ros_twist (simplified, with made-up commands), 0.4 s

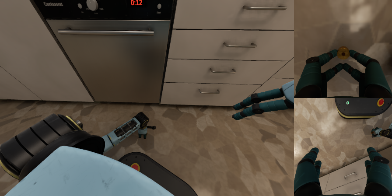R 379 -158 603, 0 0 -100, 0 100 0, 112, tips 19 -66 131, 19 66 131, -19 66 131, -19 -66 131. L 360 225 71, 1 0 -100, -89 -45 -1, 22, tips 18 20 130, 19 -18 130, -19 -6 126, -19 6 127. Base. Head 32 49. Camera 118 41 831, 56 35 -75, 52 -85 0

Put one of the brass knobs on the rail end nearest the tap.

right_twist: {linear: {x: 0.000, y: 0.000, z: 0.000}, angular: {x: 0.00, y: 0.00, z: 0.00}}
right_gripper: {position: 0.112}
right_thumb: {thumb_x: 0.000, thumb_y: 0.000, thumb_z: 0.000}
right_index: {index_x: 0.000, index_y: 0.000, index_z: 0.000}
right_middle: {middle_x: 0.000, middle_y: 0.000, middle_z: 0.000}
right_ring: {ring_x: 0.000, ring_y: 0.000, ring_z: 0.000}
left_twist: {linear: {x: 0.001, y: -0.032, z: 0.178}, angular: {x: 0.00, y: 0.00, z: 0.00}}
left_gripper: {position: 0.007}
left_thumb: {thumb_x: 0.000, thumb_y: 0.003, thumb_z: 0.000}
left_index: {index_x: 0.000, index_y: 0.000, index_z: 0.000}
left_middle: {middle_x: 0.000, middle_y: 0.000, middle_z: 0.000}
left_ring: {ring_x: 0.000, ring_y: 0.000, ring_z: 0.000}
cmd_vel: {linear: {x: 0.000, y: 0.000}, angular: {z: 0.000}}
head: {pan: 0.00, tilt: 0.00}
